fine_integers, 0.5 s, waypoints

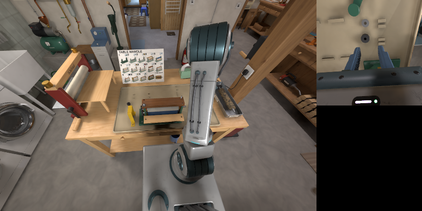R 463 -161 128, 0 1 -100, -100 -1 0, 38. Base. Camera -4 145 741, 59 -4 -81, -7 -100 0
46267,-16092,12812,-22247,22069,19,3756,0,0,0

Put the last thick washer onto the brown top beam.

47179,-20723,5852,-22138,22161,-42,3756,-1,15,0
